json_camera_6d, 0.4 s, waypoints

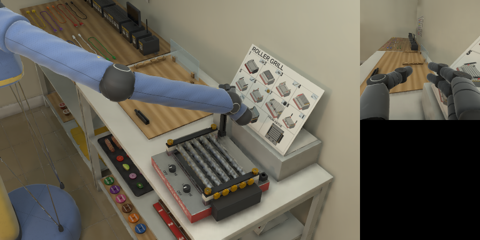R 156 -122 1808, -30 -40 86, 95 -23 22, 35, tips 0 -29 177, 15 28 178, -15 28 178. Base. Camera 2160, 0 -78 -63
{"arm": {"position": [0.156, -0.122, 1.808], "rotation": [-0.113, -0.885, -0.452, 0.946, -0.235, 0.223], "gripper": 0.035, "thumb": [0.000, -0.029, 0.177], "index": [0.015, 0.028, 0.178], "middle": [-0.015, 0.028, 0.178]}, "base": [0.000, 0.000, 0.000]}

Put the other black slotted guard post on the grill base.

{"arm": {"position": [0.106, -0.111, 1.830], "rotation": [-0.616, -0.693, -0.375, 0.729, -0.681, 0.061], "gripper": 0.037, "thumb": [0.000, -0.030, 0.177], "index": [0.015, 0.029, 0.178], "middle": [-0.015, 0.029, 0.178]}, "base": [0.000, 0.000, 0.000]}
